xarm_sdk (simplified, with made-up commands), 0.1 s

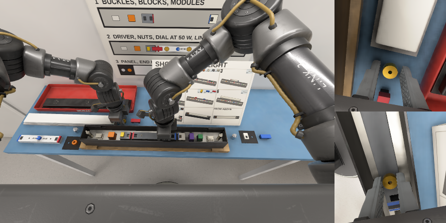R 369 10 925, 0 0 -100, 100 -2 0, 20. L 471 216 864, 0 0 -100, 100 -2 0, 31. Base. Head 0 57. Camera 119 0 1495, 54 0 -84, 0 -100 0
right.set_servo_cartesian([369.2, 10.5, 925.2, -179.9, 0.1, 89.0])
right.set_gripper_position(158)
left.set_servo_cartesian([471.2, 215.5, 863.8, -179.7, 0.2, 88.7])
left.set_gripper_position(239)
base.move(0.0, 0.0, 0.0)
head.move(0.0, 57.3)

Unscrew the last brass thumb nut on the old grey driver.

right.set_servo_cartesian([369.4, 12.6, 924.0, -179.9, 0.1, 117.5])
right.set_gripper_position(93)
left.set_servo_cartesian([471.5, 215.5, 863.2, -179.7, 0.2, 88.7])
base.move(0.2, 0.0, 0.0)
